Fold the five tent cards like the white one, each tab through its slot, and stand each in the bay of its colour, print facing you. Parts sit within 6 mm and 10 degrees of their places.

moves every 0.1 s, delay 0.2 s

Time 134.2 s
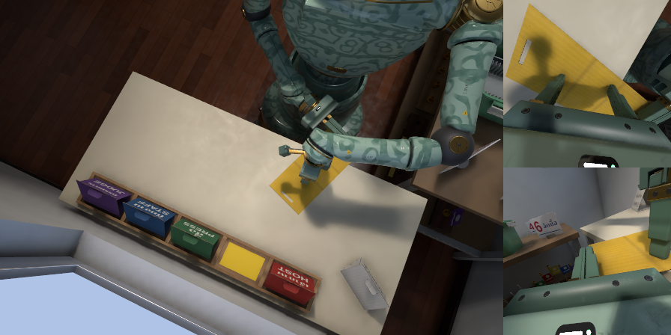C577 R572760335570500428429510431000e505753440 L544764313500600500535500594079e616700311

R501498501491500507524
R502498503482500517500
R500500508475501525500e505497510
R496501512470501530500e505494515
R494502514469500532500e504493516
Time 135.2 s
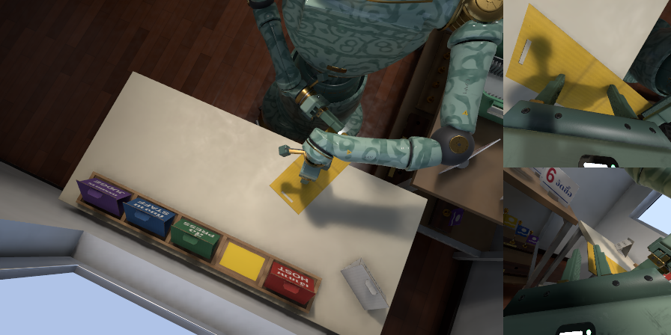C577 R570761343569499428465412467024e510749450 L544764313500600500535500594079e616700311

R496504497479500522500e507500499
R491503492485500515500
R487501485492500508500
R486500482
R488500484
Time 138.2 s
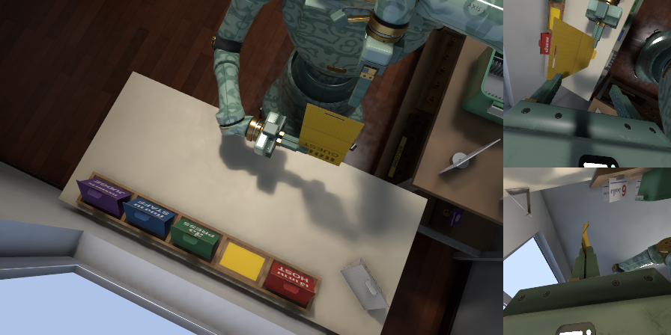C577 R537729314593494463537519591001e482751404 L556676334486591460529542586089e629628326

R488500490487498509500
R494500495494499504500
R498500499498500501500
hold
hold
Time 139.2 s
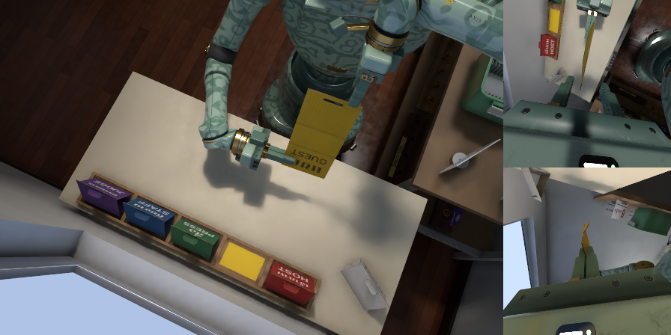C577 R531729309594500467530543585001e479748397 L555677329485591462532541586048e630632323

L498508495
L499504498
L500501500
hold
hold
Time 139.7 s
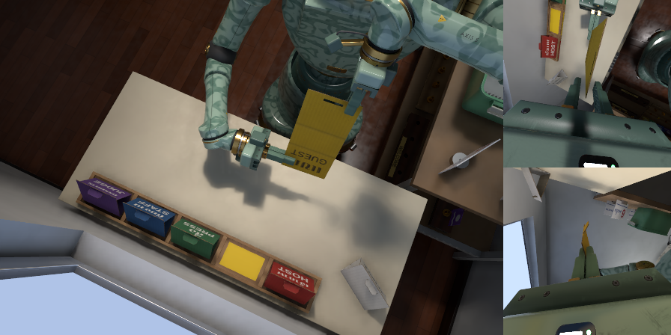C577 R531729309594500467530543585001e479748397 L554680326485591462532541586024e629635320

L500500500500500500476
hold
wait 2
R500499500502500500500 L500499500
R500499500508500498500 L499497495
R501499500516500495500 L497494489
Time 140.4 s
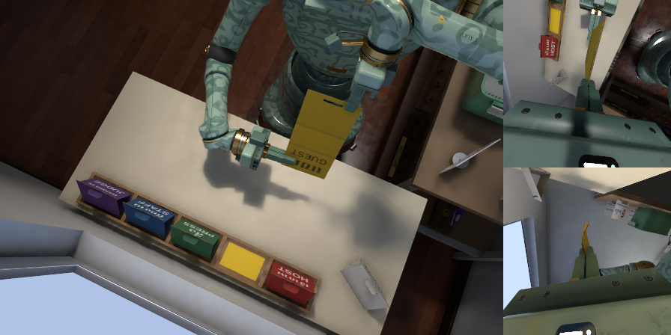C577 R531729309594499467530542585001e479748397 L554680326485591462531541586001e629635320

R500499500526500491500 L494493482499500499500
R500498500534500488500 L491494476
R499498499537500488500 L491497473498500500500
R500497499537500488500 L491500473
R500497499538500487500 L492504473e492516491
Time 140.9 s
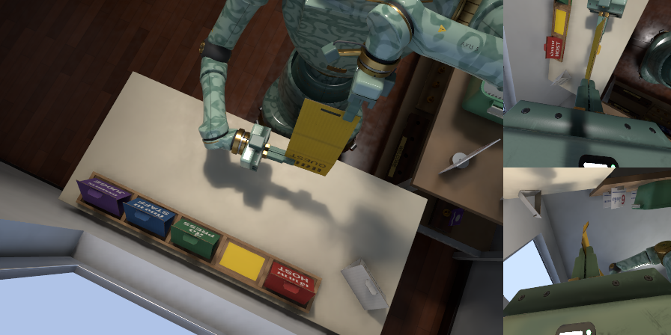C577 R531729309594499467533496594001e472745397 L550677317485591461531541586001e627638319

R500497500538500487500 L491507474
R500497500537500487500 L491511475498500499500
R500497500536499487500 L493514477
R500497499537499487500 L494516480
R499497499537500487500 L494519482499501499500
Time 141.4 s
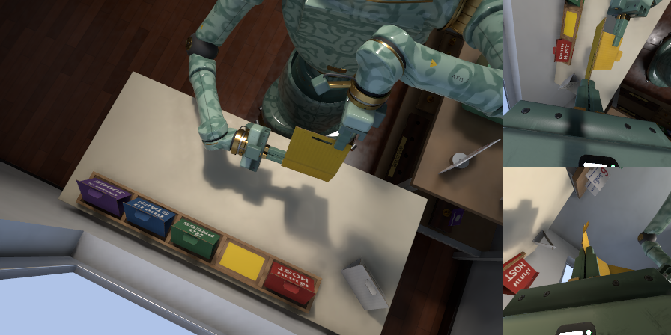C577 R531728309594500467523429566001e464739396 L546680302484590460530543585001e624647314

R499497500536500487500 L495521485498501499500
R500497500536500487500 L496521488
R500497500537500487500 L497522491499501499500
R499497500537500486500 L498523494
R499497499537500486500e496495497 L499523497499501499500
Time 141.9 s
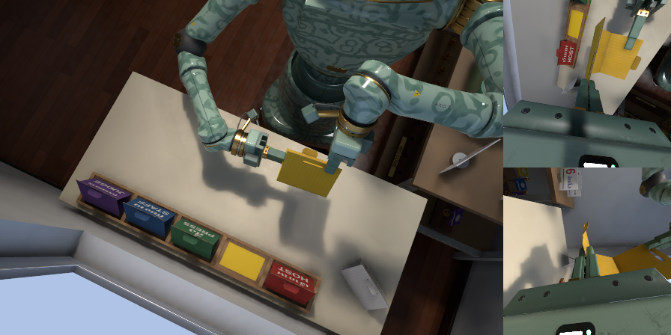C577 R531727308594501467501400502001e456731395 L543690293484589458530545584001e622656311

R500497499536500486500e500500498 L501522500
R500497500536500486500e501502499 L502522502
R499497500536500487500e501501499 L502520504499501499500
R499497500533500487500e501501500 L503517506
R499497500528500489500e501501500 L504513507
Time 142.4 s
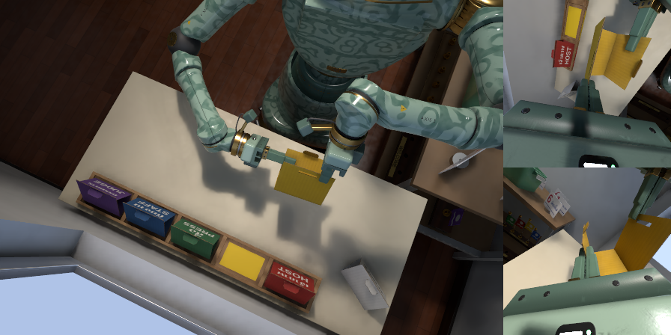C577 R531726307594501467479426436001e455729393 L542702292483588456530547583001e623664309

R499498500521500492500 L504510506
R499498500514500494500 L503506505
R499498500507500496500e502502501 L502503503
hold
hold
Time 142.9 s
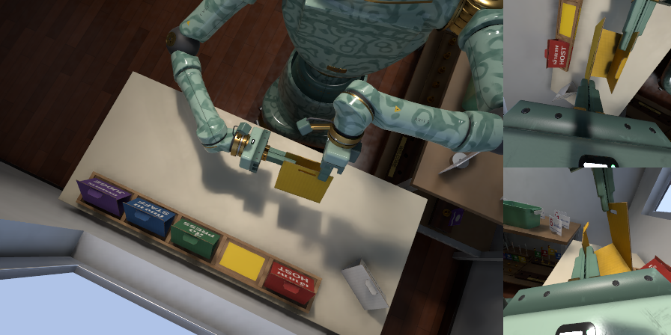C577 R531726307595501467470462413001e454728393 L543707295483588456530548583001e623666308

L502500501500501499500
hold
hold
R498495499505500497500
R497491498513500495500e498497498
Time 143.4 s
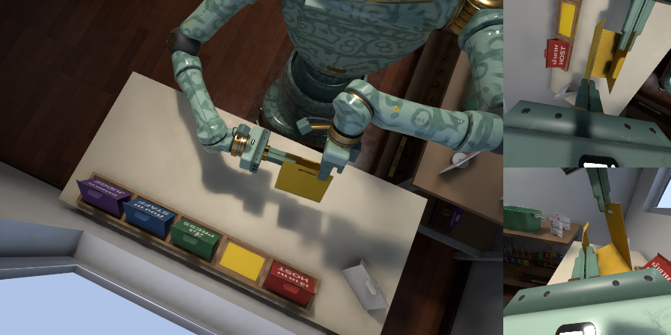C577 R531726307595501467470464412001e455729393 L543708295483588455530548583001e623666308

R497490497516500494500e500498497
R498490497515500494500e499498497
R497490496515501494500e499498496
R497491496515501494500e500499497
R497493497512500495500e500499497
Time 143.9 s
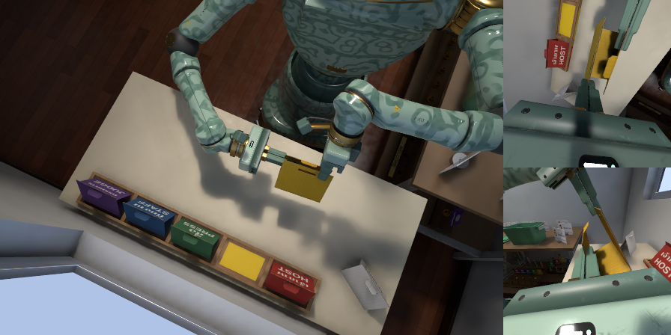C577 R530722306595501468468491406001e454727391 L543708295483588455530548583001e624666308

R498494498508500496500
R498495498507500497500
R497495498507500497500e501499498
R497494497508500497500e503502498
R497492497509500496500
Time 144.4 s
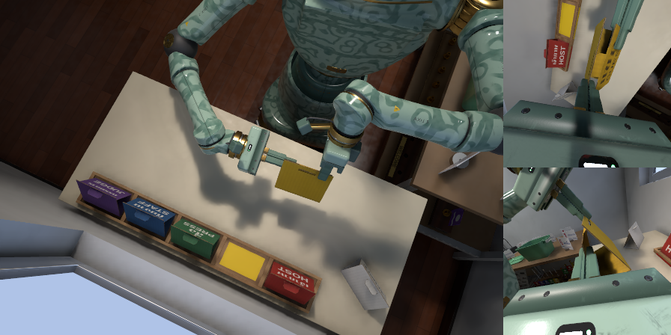C577 R530719304595501468468513406001e453726389 L543708295483588456530548583001e623666308

R497493497509500496500
R497495497508500497500
hold
R498498500
hold
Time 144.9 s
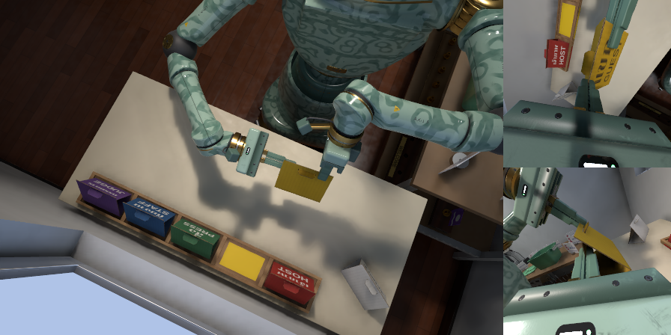C577 R529716302595501468469531410001e453724387 L543708295483588456530548583001e623666308

hold
R500500501500500500500
hold
hold
R500499500
R500499501500500500500
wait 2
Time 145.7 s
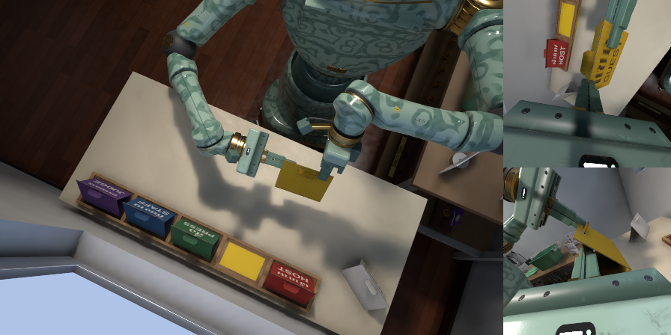C577 R529716302595501468469531410001e453724387 L543708295483588456530547583001e624666308

hold
R500500500
R499499500499500500511
R498498500
R497498500
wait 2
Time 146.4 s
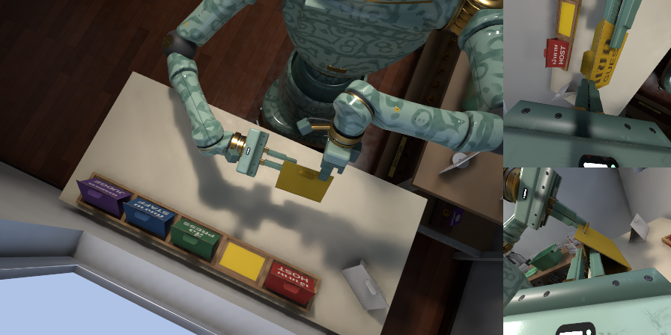C577 R529716302595501468469531410011e453724388 L543708295483588456530547583001e624666308

R499499501
R497499501
R495499502
R490500504
R482500507
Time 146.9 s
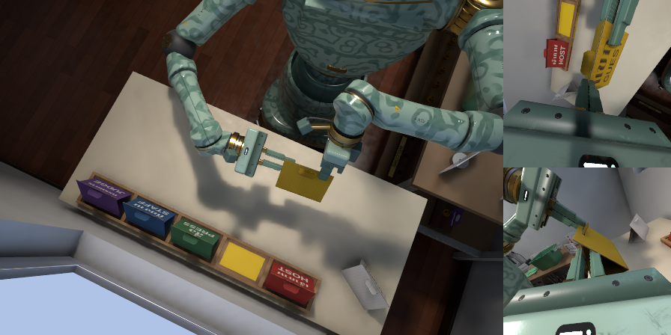C577 R528716302595501468469531410011e452724388 L543708295483588456530547583001e624666308

R475499509e496502515
R470499511e497504517 L500499501
R470500511e497503516
R474500510e497502513
R483499507
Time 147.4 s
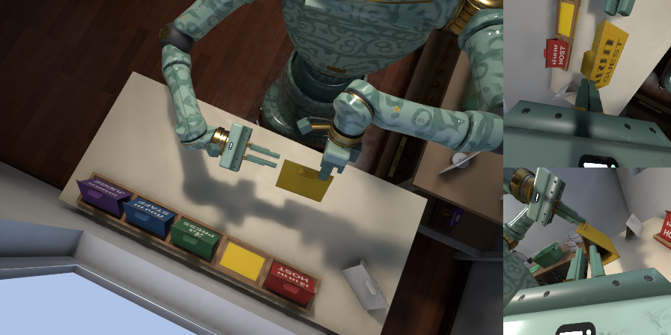C577 R515715306594501467469531410012e450724396 L543708295483588456531547583001e623666308

R493499503
hold
R501500501
hold
B501498497
B505494489
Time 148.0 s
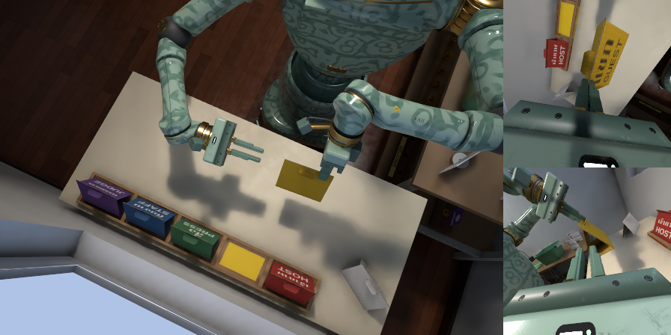C577 R509716309595501468469531410012e449724398 L543708295483588456531547583001e623666308

B510488478
B515482468
B517478463
B517477461
B516479464
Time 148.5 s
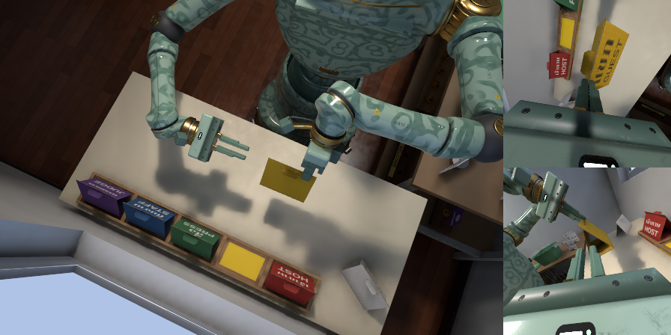C577 R494716311592501461462531413012e438724405 L526708294480588457537547580001e604666301

B514482470
B510488479
B504495490
hold
hold
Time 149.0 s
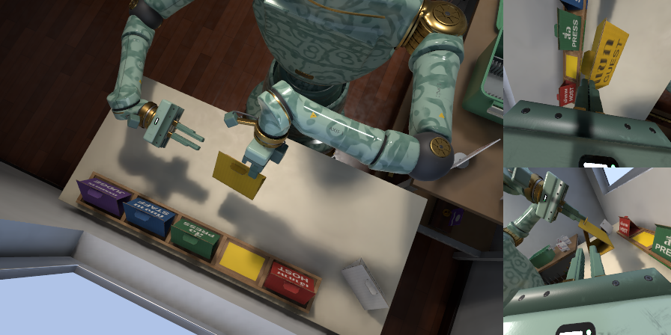C577 R470716316587500451453531417012e428724415 L501708296476588460546547575001e582666295

hold
hold
hold
hold
R488500509 L508505490501498500500
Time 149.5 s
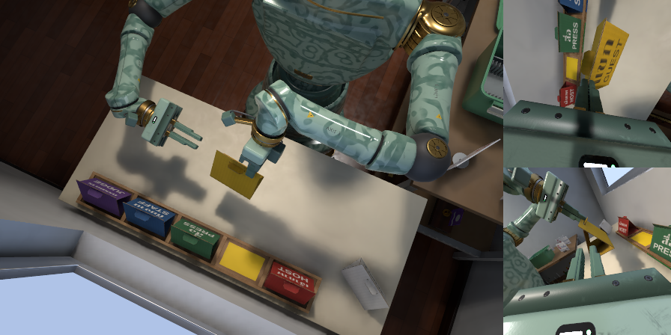C577 R471716316587501451453531417012e428724415 L501708296476588460546547575001e583666295

R478502521499501501500e500501519 L516512479502496499500
R488507536495502503500e509512536 L522517469503495498500
R505514548492504505500e516515552 L524520463503494498500
R517517552490505507500e520510561 L518524459503494498500
R524518552489505507500e525507561 L509526458502495499500
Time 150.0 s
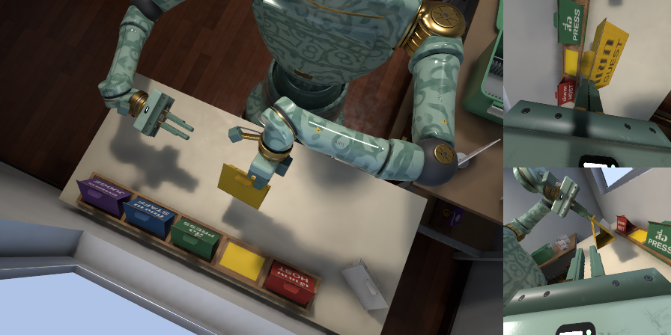C577 R465718328586501448450525417012e431727430 L509714286480590461542544580001e592672292

R527519551489504507500e533507559 L498526462
R528518550489504507500e541507556 L492523468500499500500
R526516546490504507500 L490516477
R523514539491503506500 L493511485
R518510529493502504500 L495505493
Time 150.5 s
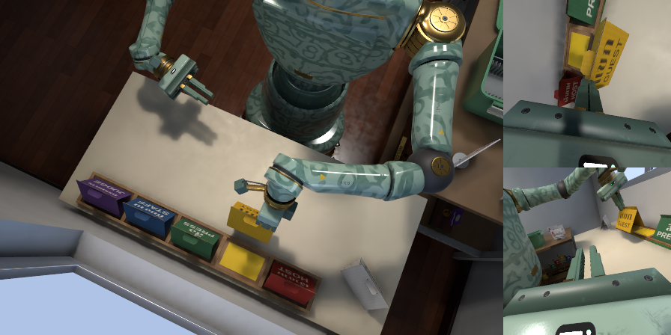C577 R478728355579501439439502421012e450730462 L510727265483592463537540584001e590683292

R512507520496502503500
R507504511
R503501504499500500500
L500499500
hold
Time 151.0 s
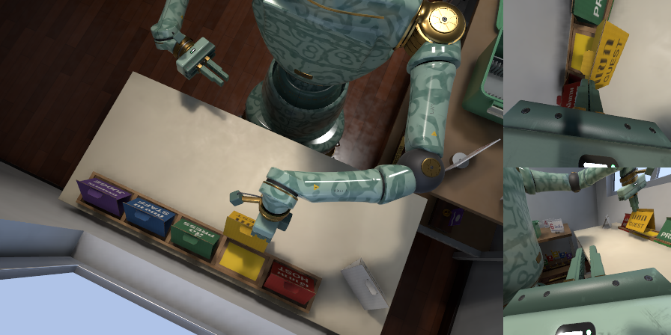C577 R485732366577501436436491424012e461730471 L508729262483591463537541583001e589684293

L500499499
L500501492
L499503483500500499500
L499503476499500499500
L497504472
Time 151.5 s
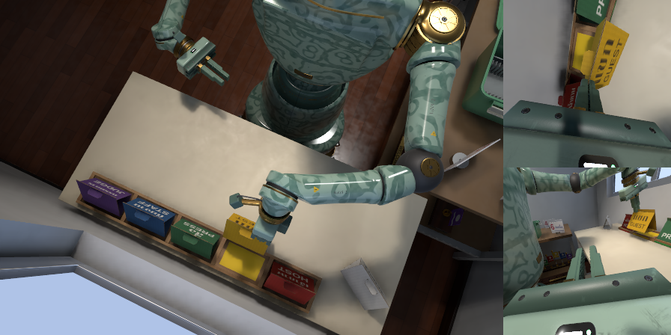C577 R485732366577500436436491424012e461730471 L508730258484591463537541583001e588685293

L493507471
L489510472
L491512480
L495512489499500500500
L498511495
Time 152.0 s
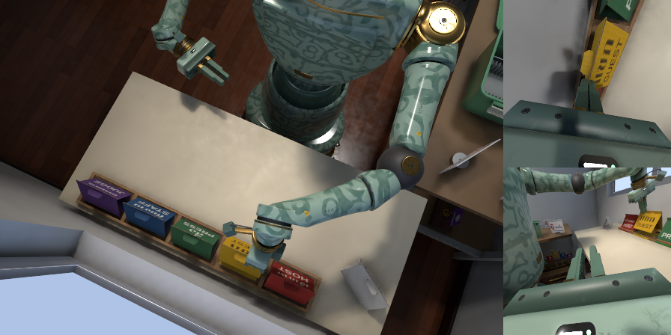C577 R485732366577500436436491424012e461730471 L504734244484591462537541583001e578687295

L500510498
L500507500
L500505501
hold
hold
